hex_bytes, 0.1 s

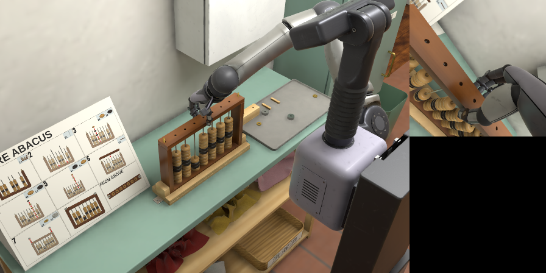R -11 876 1067, 9 99 4, -71 4 70, 39, tips 13 12 105, 17 63 106, 4 63 106, -11 63 102. Base. Camera 1086, 0 66 75, 100 0 0

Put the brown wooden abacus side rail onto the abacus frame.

80080080080080080070E8007EA7FF8008177FF800816800800816800800800800
